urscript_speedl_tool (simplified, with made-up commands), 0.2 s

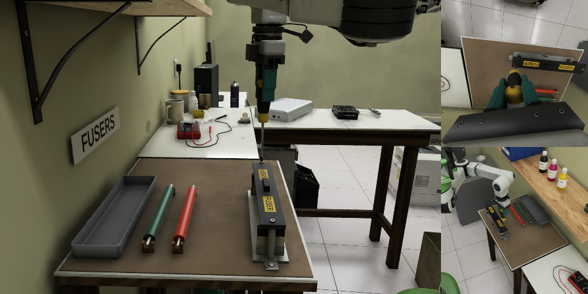R 104 145 854, -1 100 0, 25 0 -97, 31. Base. Camera 398, 0 31 95, 100 0 0

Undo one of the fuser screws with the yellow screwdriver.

speedl(in_tool([0.000, -0.002, 0.000, 0.01, 0.01, -2.12]), a=5)
rq_move(196)
set_base([0.000, 0.000, 0.00])
